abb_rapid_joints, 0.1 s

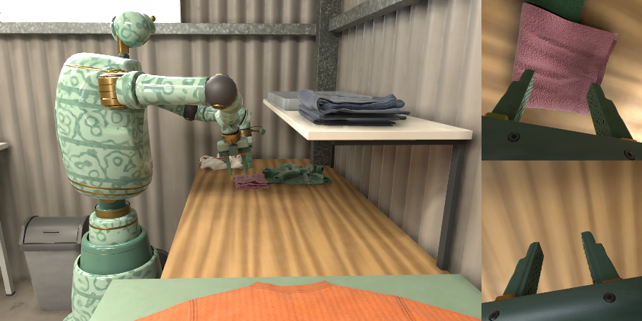R joints 101 32 -112 112 -128 74 -14, 466 -100 879, 20 10 -97, 96 -20 17, 45. L joints 72 26 -74 81 94 -94 -104, 564 108 847, 13 -15 -98, -9 -99 14, 60. Torso joints 304. Base. Camera 176 -1375 1229, 22 95 -23, 97 -23 0
T_ROB_R: MoveAbsJ [100.8,31.7,-111.9,111.9,-128.4,74.0,-14.1], vmax, fine, tool0;
T_ROB_R: g_MoveTo 44.9;
T_ROB_L: MoveAbsJ [72.5,25.7,-74.0,81.4,94.3,-94.2,-104.1], vmax, fine, tool0;
T_ROB_L: g_MoveTo 60.4;
Set_torso [304.2];
Set_base [0.0,0.0,0.0];

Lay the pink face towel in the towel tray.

T_ROB_L: MoveAbsJ [70.5,26.6,-73.2,78.2,94.3,-92.3,-110.6], vmax, fine, tool0;
T_ROB_L: g_MoveTo 56.4;
